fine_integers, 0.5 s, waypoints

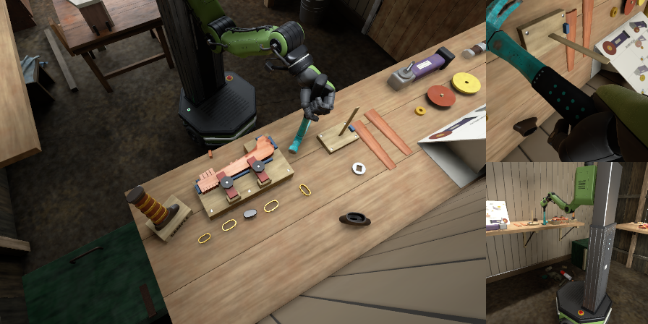R 760 -256 1042, 67 -66 -35, 51 74 -44, 0, tips 36 64 103, 19 35 72, 5 35 71, -9 32 66. Base. Camera 896 -673 1623, -30 31 -90, 72 70 -1
76038,-25636,104206,2968,20015,-8293,0,3603,6360,10255,1941,3541,7160,524,3458,7055,-936,3180,6600,0,0,0

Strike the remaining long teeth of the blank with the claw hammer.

76018,-25388,104114,2930,20003,-8250,4836,2109,302,12604,2365,9109,12725,410,8047,12371,-1157,5823,11493,1,0,-2
